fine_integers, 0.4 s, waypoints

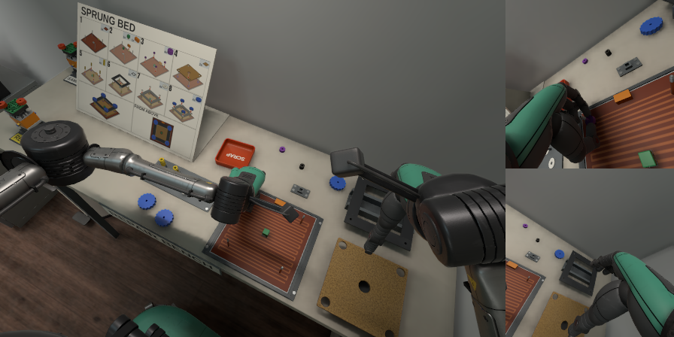R 494 -245 240, 0 0 -100, 100 0 0, 96, tips 15 -12 123, 21 106 124, 4 106 125, -13 107 122, -28 104 102. L 513 -14 17, 3 1 -100, -97 -26 -4, 4, tips 17 -33 106, 18 -59 108, 6 -45 65, -10 -42 57, -22 -41 52. Base. Camera 240 -152 603, 49 26 -83, 52 -85 4
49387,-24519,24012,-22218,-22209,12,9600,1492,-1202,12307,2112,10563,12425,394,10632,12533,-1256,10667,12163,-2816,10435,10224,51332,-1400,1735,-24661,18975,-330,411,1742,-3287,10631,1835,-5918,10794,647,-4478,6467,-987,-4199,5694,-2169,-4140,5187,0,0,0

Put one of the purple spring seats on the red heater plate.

49386,-24527,24012,-22221,-22210,9,9600,1492,-1201,12307,2112,10562,12425,393,10631,12533,-1256,10666,12164,-2816,10434,10224,51282,-1376,371,-24656,18980,-344,458,1741,-3188,10631,1844,-6021,10797,648,-4487,6469,-999,-4175,5714,-2135,-4141,5185,0,0,0
